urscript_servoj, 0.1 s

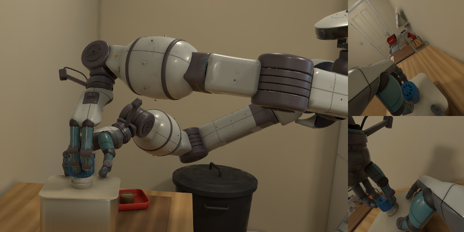R joints 78 36 -42 101 -140 50 -91, 888 -54 181, 30 81 -51, 94 -33 2, 40, tips 25 17 153, 23 101 155, 9 54 83. L joints 129 8 -97 60 69 -108 115, 909 13 230, 0 0 -100, -38 -93 0, 51, tips 22 -19 153, 30 -92 155, 6 -88 153. Torso joints 417. Camera 1112 974 528, -40 -90 -19, -92 39 6
servoj([1.3565, 0.6242, -0.7299, 1.7648, -2.4375, 0.8659, -1.5964]) # right
rq_move(168) # right
set_thumb([0.025, 0.017, 0.153]) # right
set_index([0.023, 0.101, 0.155]) # right
set_middle([0.009, 0.054, 0.083]) # right
servoj([2.2591, 0.1347, -1.6921, 1.0540, 1.1989, -1.8813, 1.9986]) # left
rq_move(146) # left
set_thumb([0.022, -0.019, 0.153]) # left
set_index([0.030, -0.092, 0.155]) # left
set_middle([0.006, -0.088, 0.153]) # left
set_torso([0.417])

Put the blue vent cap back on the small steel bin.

servoj([1.3570, 0.6211, -0.7354, 1.7587, -2.4375, 0.8716, -1.5984]) # right
rq_move(155) # right
set_thumb([0.021, 0.013, 0.153]) # right
set_index([0.021, 0.104, 0.155]) # right
set_middle([0.009, 0.054, 0.087]) # right
servoj([2.2481, 0.1328, -1.6935, 1.0491, 1.1921, -1.8732, 1.9996]) # left
rq_move(178) # left
set_thumb([0.023, -0.030, 0.152]) # left
set_index([0.030, -0.083, 0.153]) # left
set_middle([0.006, -0.088, 0.154]) # left
